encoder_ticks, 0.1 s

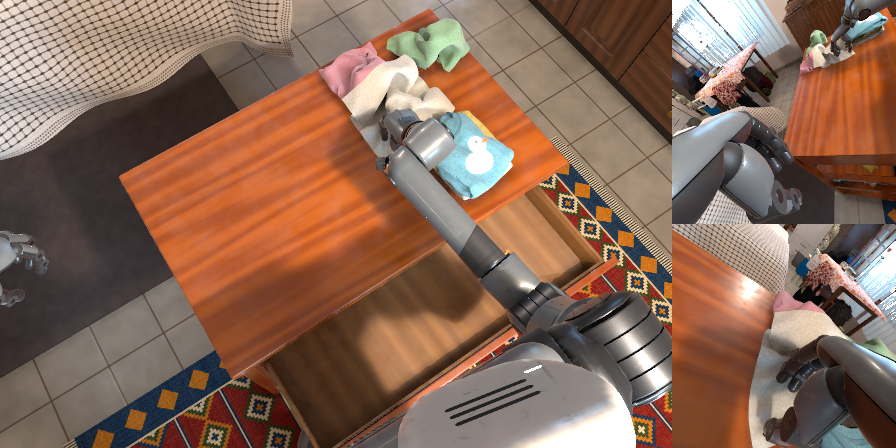R joints 6 15 -8 91 -1 -60 28, 589 -314 789, 2 -1 -100, 97 -25 2, 43, tips 17 17 123, 26 77 125, 6 76 125, -15 77 121. L joints 34 93 -30 104 116 -59 -35, 554 364 1067, 1 0 -100, -62 78 -1, 29, tips 16 -24 123, 26 -69 124, 6 -70 125, -15 -70 121. Torso joints 693. Base. Camera 143 74 1834, 32 -17 -93, -50 -87 -1
2121,2219,1961,3078,2036,1364,2362,43,17,17,123,26,77,125,6,76,125,-15,77,121,2439,3108,1701,3232,3364,1382,1650,29,16,-24,123,26,-69,124,6,-70,125,-15,-70,121,693,0,0,2048

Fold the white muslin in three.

2120,2218,1960,3070,2034,1373,2363,50,17,13,123,27,79,125,6,80,125,-15,80,121,2439,3109,1701,3232,3365,1382,1650,30,16,-24,123,25,-69,124,6,-70,125,-15,-70,121,693,0,0,2048
